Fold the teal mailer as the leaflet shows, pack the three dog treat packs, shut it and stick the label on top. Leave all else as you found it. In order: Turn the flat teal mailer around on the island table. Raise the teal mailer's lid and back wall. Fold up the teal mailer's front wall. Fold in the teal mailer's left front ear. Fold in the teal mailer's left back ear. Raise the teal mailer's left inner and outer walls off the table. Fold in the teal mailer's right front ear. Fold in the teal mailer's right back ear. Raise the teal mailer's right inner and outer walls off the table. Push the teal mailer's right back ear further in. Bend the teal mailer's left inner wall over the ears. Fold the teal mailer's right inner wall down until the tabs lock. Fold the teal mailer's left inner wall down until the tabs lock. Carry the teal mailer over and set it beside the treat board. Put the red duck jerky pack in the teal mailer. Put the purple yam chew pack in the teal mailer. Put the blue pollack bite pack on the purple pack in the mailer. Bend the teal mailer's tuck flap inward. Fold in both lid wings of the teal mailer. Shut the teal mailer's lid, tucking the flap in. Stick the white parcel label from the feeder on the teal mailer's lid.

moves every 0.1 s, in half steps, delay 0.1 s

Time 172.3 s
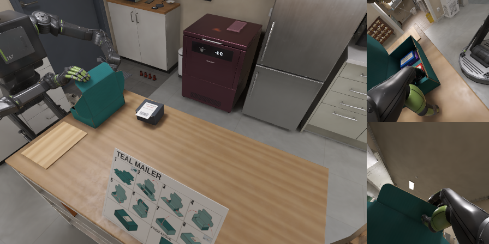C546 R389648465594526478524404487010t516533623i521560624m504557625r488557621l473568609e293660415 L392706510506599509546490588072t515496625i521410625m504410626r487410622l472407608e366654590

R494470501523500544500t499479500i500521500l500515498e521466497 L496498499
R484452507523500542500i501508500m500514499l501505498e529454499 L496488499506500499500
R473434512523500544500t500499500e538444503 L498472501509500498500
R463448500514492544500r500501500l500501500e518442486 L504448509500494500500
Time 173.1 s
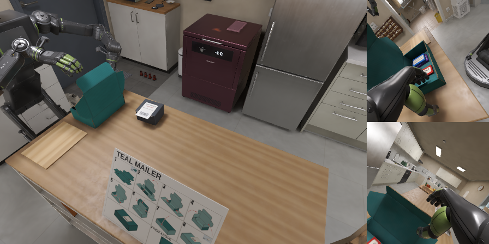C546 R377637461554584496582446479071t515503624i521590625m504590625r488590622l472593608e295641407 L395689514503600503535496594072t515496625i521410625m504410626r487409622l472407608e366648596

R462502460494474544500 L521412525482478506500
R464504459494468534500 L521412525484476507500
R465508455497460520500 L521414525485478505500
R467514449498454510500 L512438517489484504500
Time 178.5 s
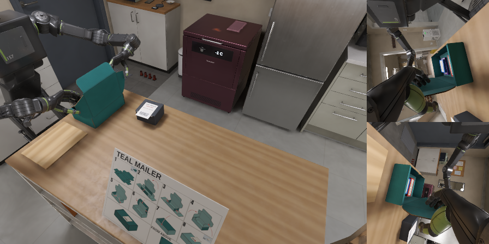C546 R381668435576559527469497595048t515515624i521577625m504579625r488580622l472580609e282655405 L417667502520559422596502527051t515488625i521423625m504421626r487420622l473422609e370651582

Rt500504500i500495500m500495500r500495500l500495500 Lt500496500i500505500m500506500r500505500l500505500
Rt500503500i500495500m500495500r500495500l500495500 Lt500495500i500505500m500506500r500506500l500505500
Rt500503500i500495500m500495500r500494500l500495500 Lt500495500i500504500m500506500r500506500l500505500
Rt500503500i500495500m500495500r500494500l500495500 Lt500495500i500505500m500506500r500506499l500505500
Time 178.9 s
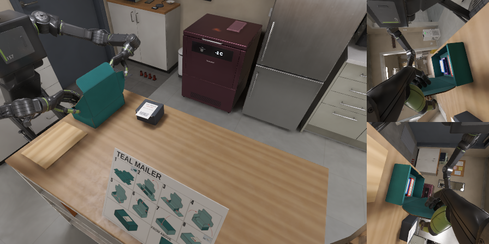C546 R381668435576559527469497595037t515519624i521571625m504572625r488574622l472574609e282655405 L417667502520559422596502527039t515483625i521429625m504429626r487426622l473429609e370651582

Rt500504500i500495500m500495500r500494500l500495500 Lt500495500i500505500m500506500r500506500l500505500
Rt500504500i500495500m500495500r500494500l500495500 Lt500495500i500505500m500506500r500506500l500505500
Rt500504500i500495500m500495500r500494500l500495500 Lt500495500i500505500m500506500r500505500l500505500
Rt500504500i500495500m500495500r500494500l500495500 Lt500495500i500505500m500506500r500506500l500505500
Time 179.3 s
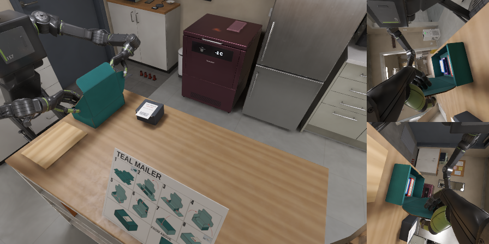C546 R381668435576559527469497595027t515523624i521565625m504566625r488567622l472568609e282655405 L417667502520559422596502527027t515477625i521435625m504436626r487434622l473435609e370651582

Rt500504500i500495500m500495500r500494499l500494500 Lt500494500i500505500m500506500r500506500l500505500
Rt500499500i500495500m500495500r500499499l500494500 Lt500494500i500505500m500506500r500505500l500505500
Ri500495500m500495500l500494500 Lt500494500i500505500m500506500r500506500l500505500
Ri500495500m500495500l501494500 Lt500494500i500505500m500506500r500506500l500505500
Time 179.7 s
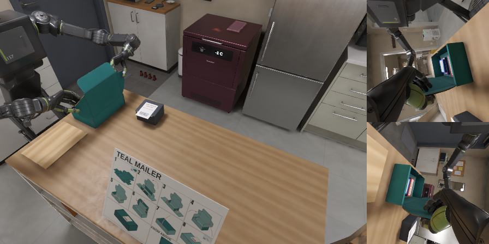C546 R381668435576559527469498595020t515525624i521559625m504560625r488563622l472560609e282655405 L417667502520559422596502527014t515471625i521441625m504443626r487440622l473441609e370651582

Ri500495500m500495500l501494500 Lt500499500i500505500m500505500r500506500l500505500
Ri500495500m500495500l500495500 Li500505500m500501499r500500499l500504500
Ri500495500m500495500l500497500 Lt500498499i500504500m500502499r501501499l500504500
Rt500505499i500498499m500499499l500497500 Lt500489497i500502498m500503498r501502499l500504500
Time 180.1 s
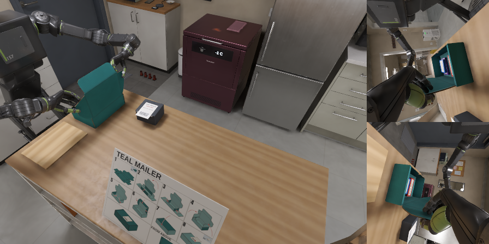C546 R381668435576559527469497595016t515523624i521553626m504555626r488563621l472554609e282655405 L417667502520559422596502527008t515469625i521447626m504447626r487443622l472446609e370651582

Rt501512498i500496498m500498498 Lt501484495i500504497m500505498l500501499
Rt501518496i499494497m500497497r500499500 Lt502481494i499506497m500507497r500502499l501502499
Rt501514497i500496498m500496498 Lt502484495r500503499l502502499
Rt500507499i500498499m500494497 Lm501508496l501501500
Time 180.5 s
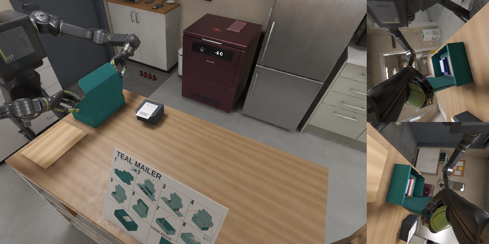C546 R381668435576559527469497595008t515530623i521549624m504556625r488563621l472551609e282655405 L417667502520559422596502526000t515464623i521450623m503447626r488444622l472448609e370651582

Rt500507499i500498499m500492497r500499500 Lr500503499
Rt501508498i499497498m501491496
Rt501510497r500499500
Rt501512497i500495499m501489496r500499500l500498500
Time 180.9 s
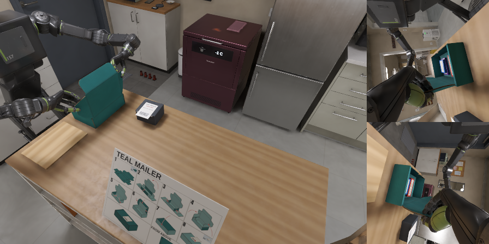C546 R381668435576559527469497595004t515531623i520547623m504555625r488562621l472551609e282655405 L417667502520559422596502526000t515464624i520450624m504447626r487445622l472449609e370651582

Rm500490496
Rt501512497i500495499r500499500
Rt501514496i499494498m500490495r500499500
Rt502514496
hold
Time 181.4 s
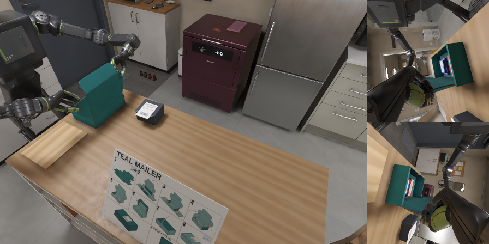C546 R381668435576559527468497595003t514532624i520545624m504553626r488561621l472549609e282655405 L417667502520559422596502526000t515463624i520450624m504447626r487445621l472449609e370651582

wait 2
R496498501
R493498503 L496498501
R493498504 L493498503t501487496i500505498l500501500
R490498506 L491498502
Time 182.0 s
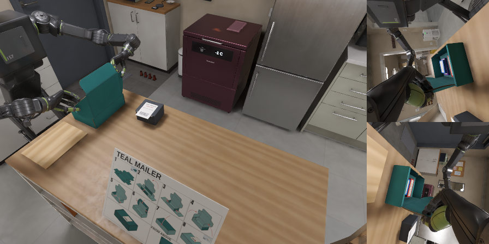C546 R381668435576559527468497595002t514532624i520545624m504552625r488560621l472549609e282655405 L417667502520559422596502526000t515463624i520450624m504447626r487445621l472449609e370651582

R490498508500502500500 L487498501
R489498512500508500500 L484498500500492502500
R490498516502516500500m500493497r500499500 L480498499500484502500
R489498520502518500500 L476498497500482502500
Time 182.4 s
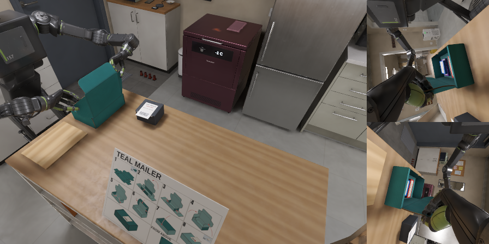C546 R379668436577559525471497596001t515532624i520545623m504551625r488560621l472549609e280657404 L415667502522559422596503529000t515464624i520451624m504448625r487446621l472449609e369652585

R491498521502518500500 L475498494500482502500
R495498521504518501500 L476498490500482502500
R497498522504518499500t502515496m501496498r500499500 L478498489497482503500
R499500520502518499500t502517495i500494497m501495498 L482498488497482503500
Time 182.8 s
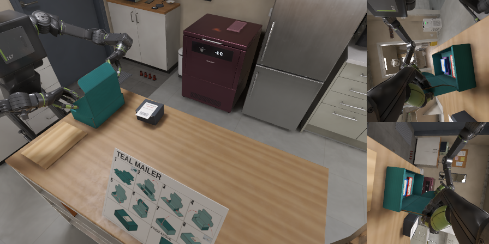C546 R378668440579559515484496599000t515532624i520544623m503549624r488559621l472549609e274659403 L411667502532559426591503542000t515464624i520451624m504450625r488447621l472450609e365655592

R500500518502520500500e491500496 L486500489500482502500t500486495i500505497m500504498
R500500516503526505500 L486500489501476504500
R503500515503532507500 L487500487503468507500
R502500517504534507500 L487500487504466507500
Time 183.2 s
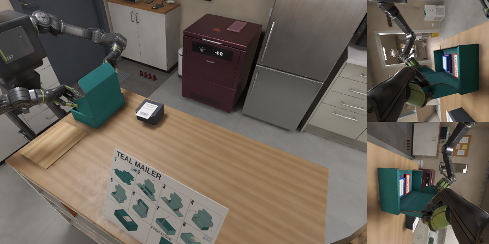C546 R378668443580560503501494600000t515533624i521545623m504548625r488559621l472549609e271659402 L409667500542560432583506556000t516463624i521449624m504450625r488447621l472450609e362656597

R502500517504534507500 L487500487504466507500e495486521
R505502515503536503500 L487500487501466504500i499507497l501501500
R505502513502536499500 L486502489498464501500
R503504513502536499500 L488502489498464501500
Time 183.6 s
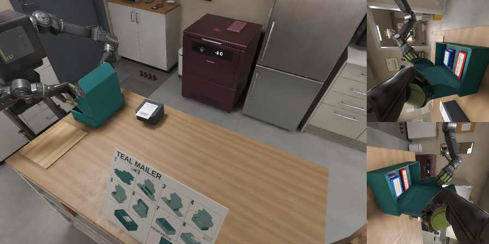C546 R378668445576564487523492597000t515532624i521545623m504549625r488559621l472549609e271660402 L407667498554563444568507573000t515463624i521449624m504450625r488447621l472449609e360653602

R503504513502536499500 L489502487498466501500
R503504513501536496500 L489502487496466499500
R504504511501536496500 L489504487496464499500
R506502512503536497500 L489502485496464501500
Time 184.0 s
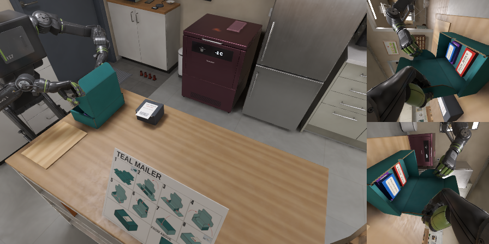C546 R379668448571562468548490587000t514532624i521544623m504550625r488559621l472549609e274666407 L406667497566562459546509588000t514463624i520450623m504450625r488447621l472449610e358654604

R504504509501536496500 L489502487494464499500
R494510509496532489500 L485508494490470491500
R483516510492524480500 L479514503485476484500
R475520511489516475500 L475518511482482479500
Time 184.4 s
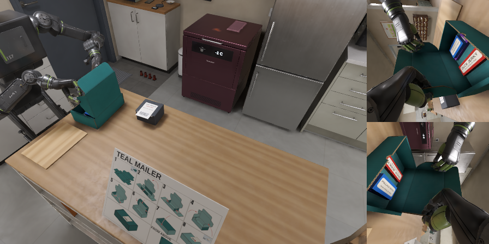C546 R380669450564558449569486571000t513532624i521544623m504551626r488559621l472549609e277675417 L404668495578558475521513597000t514464624i520451623m504450625r488447621l471448610e356663600

R473524510488512473500t505516495m501492496r500499500 L475522513481488475500t503486495i500504498m501504498l502505498
R473528510488506471500 L475526513482494473500t504486495m501503498
R473530510486500470500 L476530515484498474500t504485495i500503499
R474530506483494476500 L479532518487506475500i500502499
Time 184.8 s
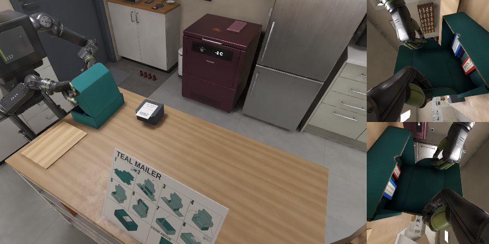C546 R375672453570540440571476567000t513532624i521544623m504552626r488558621l472549609e266685424 L398672497589539475517523596000t513465624i520452622m504449625r487446621l471447610e342675603

R475530502480488481500t506516495r500499500 L485534519491512475500m500503499
R477532501479482483500 L488534518495516476500t505485495
R479532501479480485500 L490536518497518477500
R482532500478480489500 L494538517501520478500t505484495i500503499m500504498l504505498
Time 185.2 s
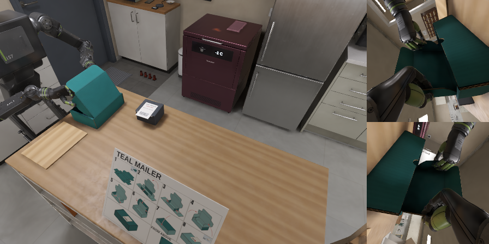C546 R370678454580519443560475576000t514532624i521544623m504551626r488557621l472549609e252689426 L394676500592518465530524592000t513465624i521452623m504449625r487446621l470447610e328679608

R484532498476480490500i498492497r500499500 L496540518505518479500
R484534496475480492500 L498540516507518479500l505505498
R487532495477482495500i499489495l501500500 L499540514506518481500
R493520494486490497500 L502528509504512491500t506484495m501504499l504505498
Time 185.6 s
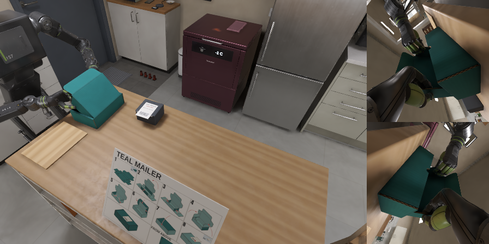C546 R366684456589503455545485588000t515534624i519547624m504550625r488556621l472549609e243689425 L391682503587502451548514587000t513465624i521452623m504449625r487446621l471446610e324678612

R497508493
R500502492498500501500 L508512502m500503499l505505498
hold
Lm500503498
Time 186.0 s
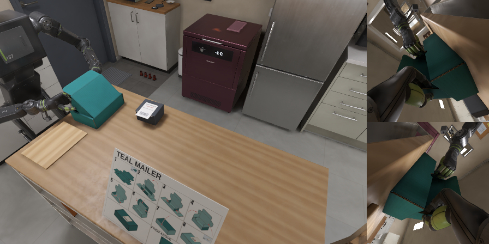C546 R365686456591498459540490591000t515535623i517547624m504550625r488556621l472548609e241689426 L391684504584497446554510584000t513465624i521452623m504450626r487447621l471446610e324678613

R500500498500500500500 Lt507484495
L506510501501498502500
Rt504513496m500495498r500499500 Ll504505498
hold
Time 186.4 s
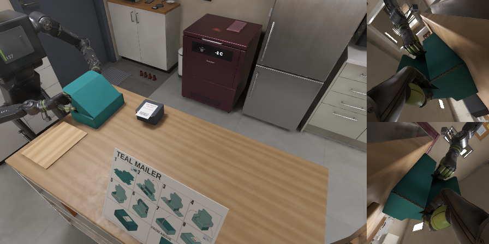C546 R365686456592498460540491591000t515534623i517547624m504549625r488556621l472548609e241689426 L391684504584497446554509584000t513465624i521451623m504450625r487447621l472446610e324678613

R500500498500500500500
Lt507485495
R500498498
hold
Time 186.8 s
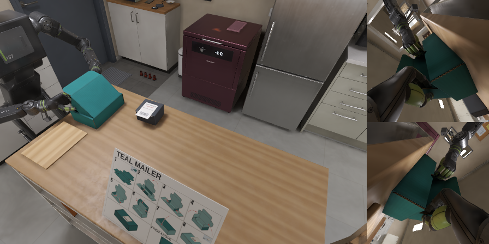C546 R365686456592498460539491591000t515534624i518547624m504549625r488555621l472548609e240689426 L391685503585497447553509584000t514464624i521451623m504450625r487447621l472446610e324678613

Rt503513496i502488494r500499500l499500500 L506508501t508485495
Rt502506498i502493497m500498499 Lt508481493i499505497m500504498r500502499
Rt500499500i499500500m500501500r500501500l500501500 Li499506498
Rt500498500i498502500m500503500r500503500l500502500 Lt508480493i499507498
Rt500496500i498505500m500504500r500506500l500503500
Rt500489500i498518501m500514500r500512500l501519501 Lm501505498
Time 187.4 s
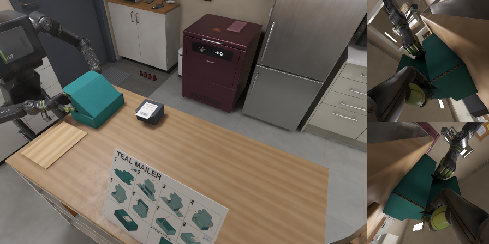C546 R365686456592498460540491591002t515532624i517548625m504551626r488557621l472549609e241689426 L391685503585498447553509584000t514464624i520451624m503450625r487447621l472446610e324678613

Rt500478501i498535498m500523500r500517500l501530500 Ll502505498
Rt500469501i501544498m500533500r500529501l502531501
Rt501467499i502535500m500534500r500530502l501534494 Li500507496
Rt501476498i501527499m501525500r500526500l500522495
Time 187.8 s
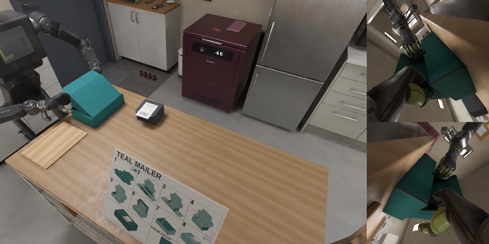C546 R365686456592498460540491591062t514506625i517586625m503580626r488581622l472582611e241689426 L391685504585498447553509584000t515464624i520451624m504450625r487448620l473447609e324678613

Ri503513499m501520499r500516499l501513495
Rt500495499i503507499r500512498l500508496
Rl500506497
Ri502501500
